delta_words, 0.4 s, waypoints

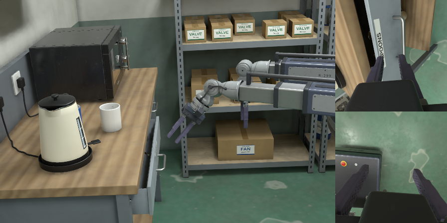R 289 756 1759, 0 100 0, 3 0 100, 80. L -16 698 1505, -65 76 -7, 76 65 -2, 26. Camera 830, -2 37 93, 100 6 0

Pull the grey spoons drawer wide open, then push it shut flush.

R down 48 near 1 L left 1 down 48
